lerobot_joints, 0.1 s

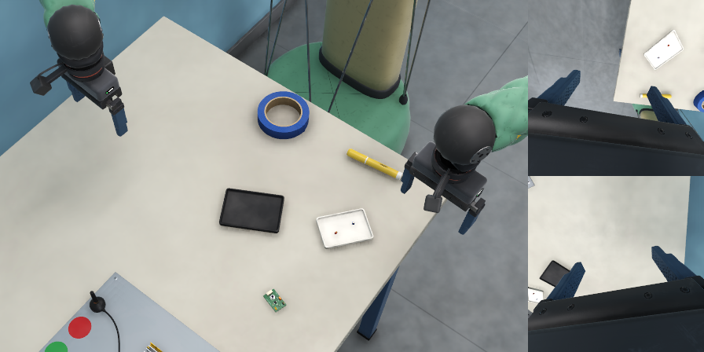R joints 74 17 -77 80 -107 95 -119, 864 53 194, 0 0 -100, 0 -100 0, 110. L joints 11 80 -14 109 79 -90 21, 614 634 192, 0 0 -100, 0 -100 0, 110. Torso joints 764. Camera 1280 828 1261, -41 -36 -84, -67 75 0
{"right_j1.pos": 73.8, "right_j2.pos": 17.3, "right_j3.pos": -76.8, "right_j4.pos": 80.5, "right_j5.pos": -107.0, "right_j6.pos": 94.9, "right_j7.pos": -119.4, "right_grip.pos": 100, "left_j1.pos": 10.7, "left_j2.pos": 79.5, "left_j3.pos": -14.2, "left_j4.pos": 108.5, "left_j5.pos": 79.0, "left_j6.pos": -89.9, "left_j7.pos": 20.7, "left_grip.pos": 100, "t1.pos": 763.6}

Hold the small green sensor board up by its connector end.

{"right_j1.pos": 74.1, "right_j2.pos": 15.1, "right_j3.pos": -77.1, "right_j4.pos": 77.9, "right_j5.pos": -107.2, "right_j6.pos": 94.6, "right_j7.pos": -119.7, "right_grip.pos": 74, "left_j1.pos": 12.1, "left_j2.pos": 78.2, "left_j3.pos": -14.8, "left_j4.pos": 108.0, "left_j5.pos": 78.2, "left_j6.pos": -91.1, "left_j7.pos": 21.5, "left_grip.pos": 97, "t1.pos": 763.4}
